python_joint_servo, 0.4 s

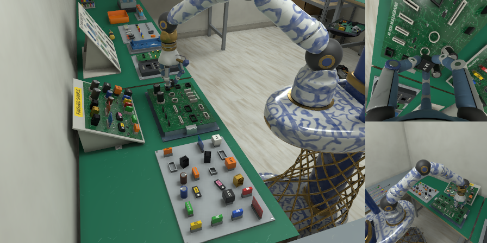R joints 19 45 -13 80 12 55 -44, 551 -248 96, 1 1 -100, 99 16 1, 28, tips 0 -20 146, 19 11 147, -20 12 146. Torso joints 535. Base. Camera 632 792 697, -10 -78 -62, -99 14 -2
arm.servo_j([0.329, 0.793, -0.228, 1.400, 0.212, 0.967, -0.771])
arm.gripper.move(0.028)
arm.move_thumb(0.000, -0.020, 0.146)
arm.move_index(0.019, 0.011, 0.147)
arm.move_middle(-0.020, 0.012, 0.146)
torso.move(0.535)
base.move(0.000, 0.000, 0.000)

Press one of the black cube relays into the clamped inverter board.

arm.servo_j([0.423, 0.917, -0.219, 1.214, 0.216, 1.021, -0.829])
arm.gripper.move(0.013)
arm.move_thumb(0.000, -0.015, 0.144)
arm.move_index(0.010, 0.006, 0.143)
arm.move_middle(-0.011, 0.008, 0.143)
